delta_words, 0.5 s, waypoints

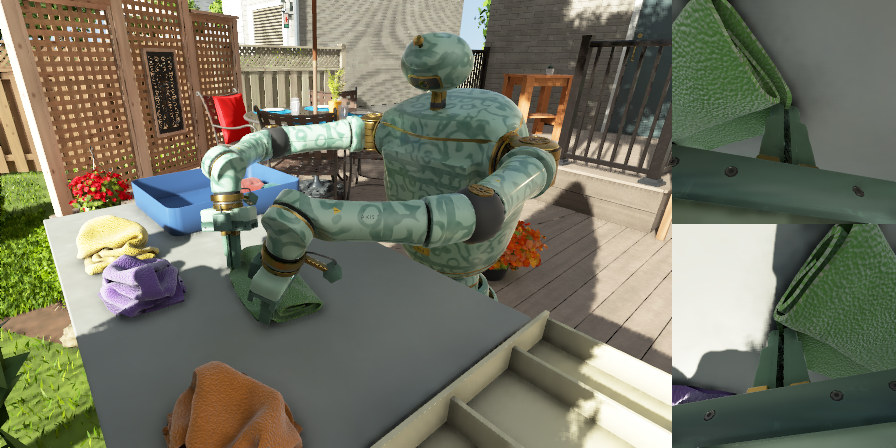R -223 416 758, 7 97 -25, 98 -11 -17, 3. L -118 415 567, -27 94 19, -28 11 -95, 3. Base. Camera 1232, 0 39 92, 100 -1 0

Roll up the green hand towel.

R up 74 near 3 tipnear 7 ccw 2 tipleft 4 close 1 L right 7 up 76 away 1 tipnear 2 cw 5 tipleft 4 close 1 B500500500
